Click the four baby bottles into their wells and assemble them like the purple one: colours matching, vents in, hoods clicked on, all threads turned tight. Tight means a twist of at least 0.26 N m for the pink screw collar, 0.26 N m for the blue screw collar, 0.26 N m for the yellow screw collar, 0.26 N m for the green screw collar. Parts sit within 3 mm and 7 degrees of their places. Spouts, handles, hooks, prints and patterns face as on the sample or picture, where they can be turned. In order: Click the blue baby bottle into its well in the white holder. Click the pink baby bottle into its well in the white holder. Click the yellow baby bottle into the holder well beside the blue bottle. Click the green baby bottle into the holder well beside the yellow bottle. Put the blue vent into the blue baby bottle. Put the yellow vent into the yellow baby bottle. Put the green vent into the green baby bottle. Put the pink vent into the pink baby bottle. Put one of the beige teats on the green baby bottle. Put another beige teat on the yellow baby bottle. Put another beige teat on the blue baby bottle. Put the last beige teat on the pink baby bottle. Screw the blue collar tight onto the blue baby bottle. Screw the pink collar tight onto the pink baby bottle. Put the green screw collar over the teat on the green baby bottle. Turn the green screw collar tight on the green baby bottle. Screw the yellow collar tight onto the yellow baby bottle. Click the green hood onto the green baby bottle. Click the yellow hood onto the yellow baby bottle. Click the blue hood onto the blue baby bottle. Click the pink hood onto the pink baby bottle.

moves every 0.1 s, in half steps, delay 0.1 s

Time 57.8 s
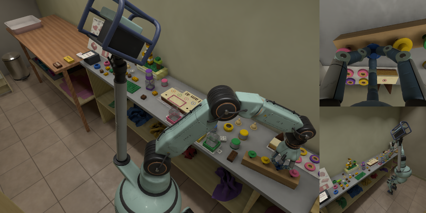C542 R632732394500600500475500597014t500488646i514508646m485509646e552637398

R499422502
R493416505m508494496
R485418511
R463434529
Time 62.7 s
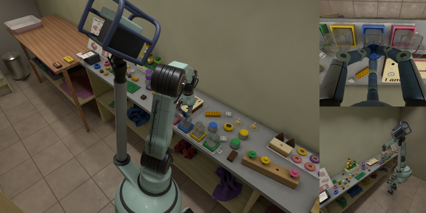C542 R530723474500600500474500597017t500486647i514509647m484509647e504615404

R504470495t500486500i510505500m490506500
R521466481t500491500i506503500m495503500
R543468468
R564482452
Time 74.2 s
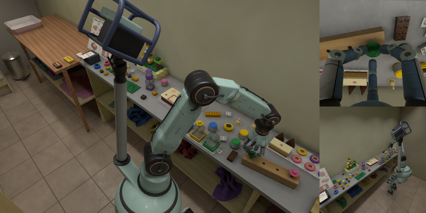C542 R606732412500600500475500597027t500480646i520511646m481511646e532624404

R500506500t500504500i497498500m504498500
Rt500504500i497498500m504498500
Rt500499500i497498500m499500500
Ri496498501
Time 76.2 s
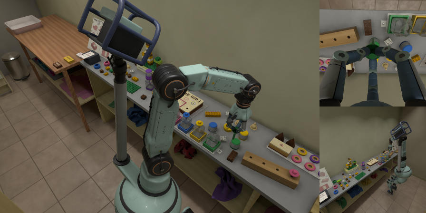C542 R582703427501600500475501597014t500485646i512506645m486509646e503614400

R424490549
R437498541
R457512529
R479520516
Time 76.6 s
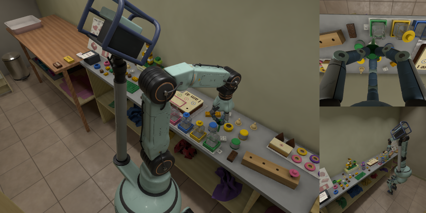C542 R566701438501600500475501597014t500485646i512506645m486509646e494613395

R492514506
hold
hold
hold
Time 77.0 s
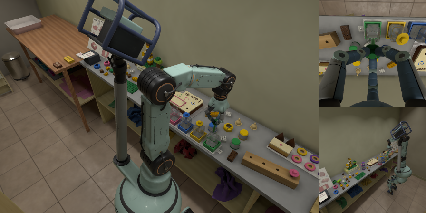C542 R562704440500600500475500597014t500485646i512506645m486509646e494613395

R498516496
R495534493
R495552496
R500566500
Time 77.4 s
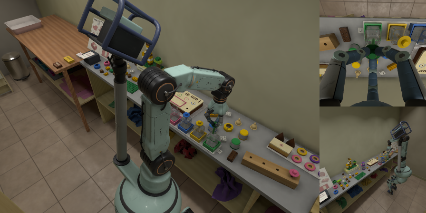C542 R562709439500600500475500597014t500485646i512506645m486509646e494613395

R502562501
R500550500
R498536499
R500524500
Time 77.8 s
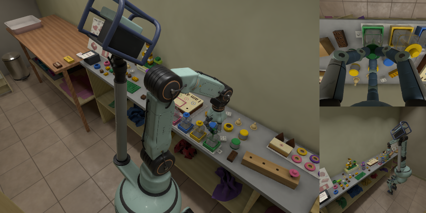C542 R562721439500600500475500597014t500485646i512506645m486509646e499614398

R500514500
hold
hold
hold
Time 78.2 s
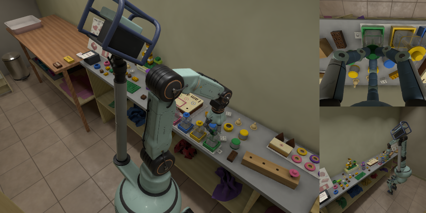C542 R562723440500600500475500597014t500486645i512507645m486509646e501614399

R498500499t500504499i495498498m506496498
R498498499t500501500i499500500m501500500
Rt500498500i502501500m498501500
R500498497t500496500i504502500m497502500
R501484498t500489500i510505500m491504500
R505470497t500489501i510505501m490505500
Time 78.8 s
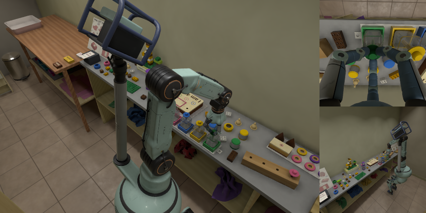C542 R562723439500600500475500597019t500484646i513508646m483511646e500614399

R520464486m494502500
R540468474m499500500
R565482458i502501500
R582498447
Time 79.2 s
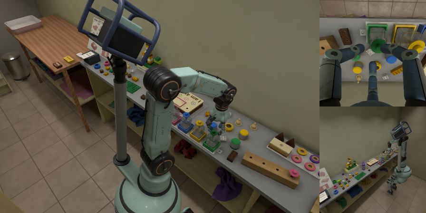C542 R566716436500600500475500597038t500473647i523513646m475514646e499614398

R591506443
R592508442
R589508442
R590510440
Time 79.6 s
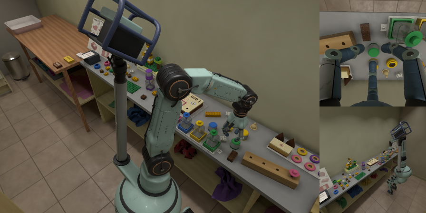C542 R585716424499600501475499597039t500473647i524514646m476514646e510616403

R592510442
R592510442
R592510442
R592510442
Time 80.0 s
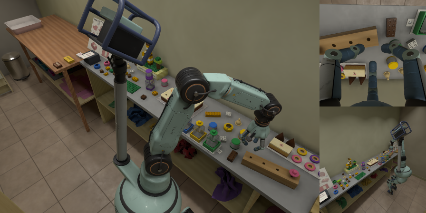C542 R605718411499600500475499597039t500473647i524514646m476514646e526621403

R592510442
R588510443
R589510442
R589512442
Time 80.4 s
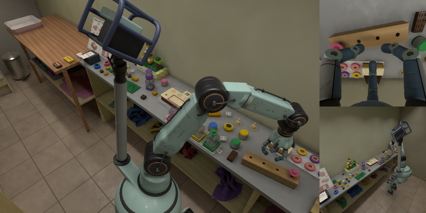C542 R625720398499600500475499597039t500473647i524514646m476514646e543630399

R581518448
R569522456
R546526471
R523526485
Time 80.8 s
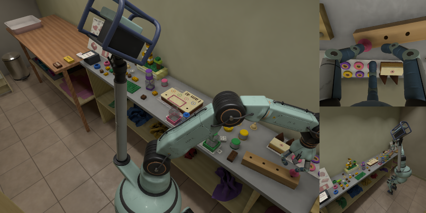C542 R641723387499600500475500597039t500473647i524514646m476514646e558642393

R508516497
hold
hold
hold
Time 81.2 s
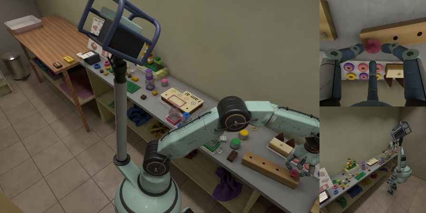C542 R645728384500600500475500597039t500473647i524514646m476514646e561646392

R500506500t500506499i496498500m503498500
R500514500t500506499
R502518501t500505500i496498500m504498500
R502520501t500504500i496498500m504498500
R500518500t500504500i496498500
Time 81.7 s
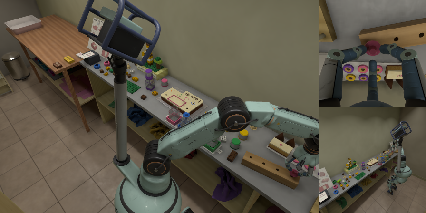C542 R645730384500600500475500597030t500478646i520512646m479512646e562646392

R500514500t500504500i496498500m504498500
R500510500t500504500i496497500m504498500
R500506500t500504500i496497500m504498500
Rt500504500i496497500m504498500
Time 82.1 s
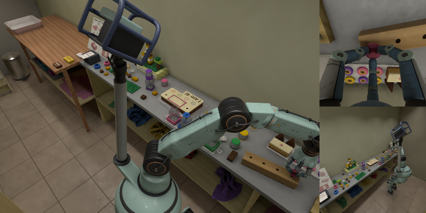C542 R646733384500600500475500597020t500483646i516509647m484510646e562647392

Rt500500501i498499500m504498500
Rt500502499i497498498m503498498
R500502500t500506497i492496496m507496496
R500500500t500510495i488493493m511494494
